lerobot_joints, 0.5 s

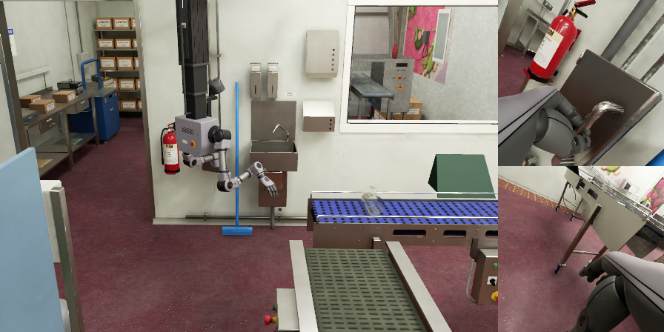R joints -15 13 114 -28 -96 91, 320 -439 802, 8 -5 -100, 1 -100 5, 96, tips 15 -12 123, 26 105 124, 5 106 125, -16 106 122, -40 102 103. L joints 15 8 73 117 50 -23, 625 413 793, 92 20 -34, 21 -98 0, 0, tips 15 -41 124, 21 -53 126, 5 -52 126, -12 -60 122, -29 -51 109. Torso joints 443. Base. Camera -2128 -2422 2116, 70 63 -33, 67 -74 0
{"right_j1.pos": -15.2, "right_j2.pos": 12.7, "right_j3.pos": 114.2, "right_j4.pos": -28.0, "right_j5.pos": -96.1, "right_j6.pos": 90.9, "right_grip.pos": 100, "right_thumb_x.pos": 15.0, "right_thumb_y.pos": -12.0, "right_thumb_z.pos": 123.1, "right_index_x.pos": 25.9, "right_index_y.pos": 105.4, "right_index_z.pos": 124.4, "right_middle_x.pos": 5.0, "right_middle_y.pos": 106.3, "right_middle_z.pos": 125.3, "right_ring_x.pos": -16.1, "right_ring_y.pos": 106.2, "right_ring_z.pos": 121.7, "right_little_x.pos": -39.7, "right_little_y.pos": 102.0, "right_little_z.pos": 103.2, "left_j1.pos": 14.8, "left_j2.pos": 8.4, "left_j3.pos": 73.1, "left_j4.pos": 117.1, "left_j5.pos": 49.9, "left_j6.pos": -23.3, "left_grip.pos": 0, "left_thumb_x.pos": 15.0, "left_thumb_y.pos": -41.0, "left_thumb_z.pos": 124.1, "left_index_x.pos": 20.9, "left_index_y.pos": -52.7, "left_index_z.pos": 125.8, "left_middle_x.pos": 5.0, "left_middle_y.pos": -51.8, "left_middle_z.pos": 125.5, "left_ring_x.pos": -11.9, "left_ring_y.pos": -60.3, "left_ring_z.pos": 121.8, "left_little_x.pos": -28.9, "left_little_y.pos": -50.8, "left_little_z.pos": 109.1, "t1.pos": 442.9, "forward.pos": 0.0, "left.pos": 0.0, "turn_left.pos": 0.0}

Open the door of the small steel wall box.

{"right_j1.pos": -15.2, "right_j2.pos": 12.7, "right_j3.pos": 114.2, "right_j4.pos": -28.1, "right_j5.pos": -96.1, "right_j6.pos": 90.9, "right_grip.pos": 100, "right_thumb_x.pos": 15.0, "right_thumb_y.pos": -12.0, "right_thumb_z.pos": 123.1, "right_index_x.pos": 25.9, "right_index_y.pos": 105.4, "right_index_z.pos": 124.4, "right_middle_x.pos": 5.0, "right_middle_y.pos": 106.3, "right_middle_z.pos": 125.3, "right_ring_x.pos": -16.1, "right_ring_y.pos": 106.2, "right_ring_z.pos": 121.8, "right_little_x.pos": -39.7, "right_little_y.pos": 102.0, "right_little_z.pos": 103.2, "left_j1.pos": -5.9, "left_j2.pos": 20.3, "left_j3.pos": 94.3, "left_j4.pos": 131.9, "left_j5.pos": 41.0, "left_j6.pos": -28.1, "left_grip.pos": 0, "left_thumb_x.pos": 20.0, "left_thumb_y.pos": -74.0, "left_thumb_z.pos": 105.1, "left_index_x.pos": 18.9, "left_index_y.pos": -30.7, "left_index_z.pos": 114.8, "left_middle_x.pos": 5.0, "left_middle_y.pos": -39.9, "left_middle_z.pos": 119.5, "left_ring_x.pos": -11.9, "left_ring_y.pos": -53.6, "left_ring_z.pos": 119.7, "left_little_x.pos": -28.4, "left_little_y.pos": -48.3, "left_little_z.pos": 108.8, "t1.pos": 443.0, "forward.pos": 0.0, "left.pos": 0.2, "turn_left.pos": 0.0}
